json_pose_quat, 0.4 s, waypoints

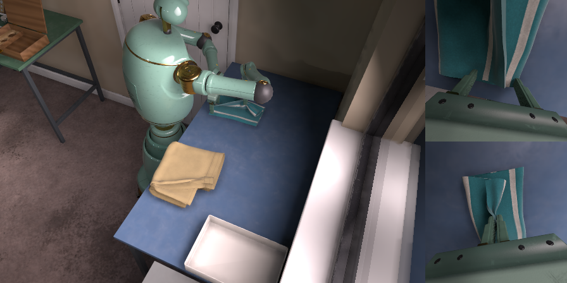R 392 -230 82, 0 -1 -100, -77 -64 1, 5. L 262 -124 22, 0 0 -100, -77 -64 0, 80. Base. Camera -404 -1280 1338, 31 55 -77, 87 -49 0
{"right": {"position": [0.392, -0.230, 0.082], "rotation": [0.006, 0.907, -0.422, 0.000], "gripper": 0.005}, "left": {"position": [0.262, -0.124, 0.022], "rotation": [0.000, 0.906, -0.424, -0.001], "gripper": 0.080}, "base": [0.000, 0.000, 0.000]}

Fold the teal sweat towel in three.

{"right": {"position": [0.403, -0.216, 0.088], "rotation": [0.001, 0.907, -0.422, 0.000], "gripper": 0.006}, "left": {"position": [0.262, -0.124, 0.021], "rotation": [0.002, 0.906, -0.423, -0.002]}}
